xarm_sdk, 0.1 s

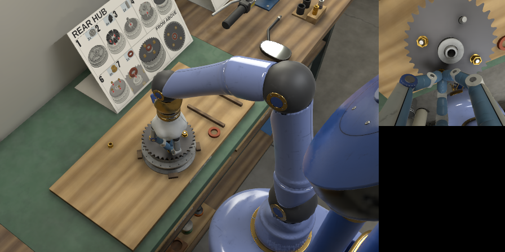R 418 24 113, 0 0 -100, -81 -59 0, 1, tips 0 -8 144, 8 4 144, -7 5 144. Camera -63 538 1157, 37 -46 -80, -77 -63 0
arm.set_servo_cartesian([418.3, 23.5, 113.4, 179.9, 0.0, -53.8])
arm.set_gripper_position(6)
arm.move_thumb(0.0, -7.7, 143.9)
arm.move_index(8.2, 4.0, 144.2)
arm.move_middle(-7.5, 4.7, 144.0)

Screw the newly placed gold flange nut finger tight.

arm.set_servo_cartesian([421.3, 24.6, 120.2, 179.8, 0.0, -52.3])
arm.set_gripper_position(0)
arm.move_thumb(0.0, -7.7, 142.9)
arm.move_index(4.2, 2.0, 141.2)
arm.move_middle(-4.5, 2.7, 141.0)
